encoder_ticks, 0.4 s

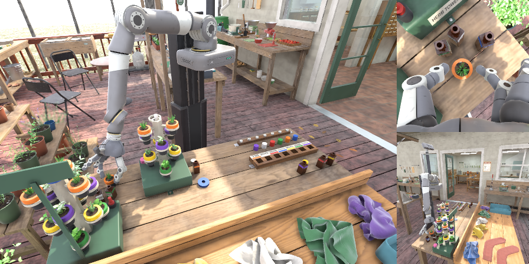R joints 86 75 3 87 -47 -12 121, 176 -659 841, 22 -41 -89, -89 -46 -1, 62, tips 0 -44 176, 30 124 157, 0 42 178, -30 122 160. Torso joints 995. Base. Camera 965 -741 1520, -66 51 -55, 62 78 -2
3030,2896,2080,3035,1513,1907,3426,62,0,-44,176,30,124,157,0,42,178,-30,122,160,995,0,0,2048

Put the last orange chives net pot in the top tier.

3022,2910,2071,3025,1527,1897,3426,47,0,-36,176,30,124,158,0,33,178,-30,125,156,995,0,0,2048
